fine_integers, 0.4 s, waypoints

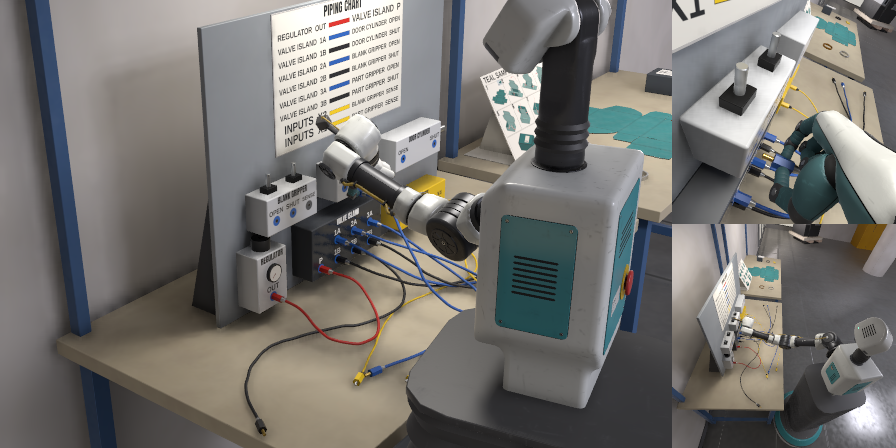R 546 -604 205, 30 -6 -95, -19 -98 0, 2, tips 19 35 106, 19 58 109, 7 45 62, -10 44 56, -22 42 50. Base. Camera -238 1096 963, 41 -82 -40, -90 -44 -1
54579,-60354,20489,30565,-2988,4810,199,1856,3476,10550,1950,5799,10866,678,4550,6168,-1021,4380,5556,-2197,4191,5038,0,0,0

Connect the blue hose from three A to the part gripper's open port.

54724,-60505,20641,30658,-3144,4430,0,1978,4731,9841,2065,4658,10275,680,4548,6179,-1038,4391,5545,-2158,4184,5054,-8,-1,-4
